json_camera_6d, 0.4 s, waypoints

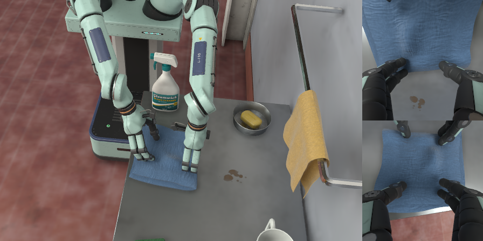R -106 92 1378, 38 72 59, -24 69 -69, 77, tips 0 -50 177, 15 49 178, -15 49 178. L 42 128 1363, -6 65 76, 21 -74 64, 78, tips 0 51 177, 15 -49 178, -15 -49 178. Camera 2033, 5 -64 -77
{"right": {"position": [-0.106, 0.092, 1.378], "rotation": [0.894, -0.116, -0.434, -0.243, 0.687, -0.685], "gripper": 0.077, "thumb": [0.000, -0.050, 0.177], "index": [0.015, 0.049, 0.178], "middle": [-0.015, 0.049, 0.178]}, "left": {"position": [0.042, 0.128, 1.363], "rotation": [-0.977, -0.193, 0.092, 0.207, -0.739, 0.641], "gripper": 0.078, "thumb": [0.000, 0.051, 0.177], "index": [0.015, -0.049, 0.178], "middle": [-0.015, -0.049, 0.178]}}

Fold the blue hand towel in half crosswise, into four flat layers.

{"right": {"position": [-0.108, 0.094, 1.381], "rotation": [0.892, -0.119, -0.435, -0.244, 0.684, -0.687], "gripper": 0.078, "thumb": [0.000, -0.050, 0.177], "index": [0.015, 0.049, 0.178], "middle": [-0.015, 0.049, 0.178]}, "left": {"position": [0.042, 0.129, 1.366], "rotation": [-0.977, -0.188, 0.098, 0.207, -0.741, 0.639], "gripper": 0.078, "thumb": [0.000, 0.051, 0.176], "index": [0.015, -0.049, 0.178], "middle": [-0.015, -0.049, 0.178]}}
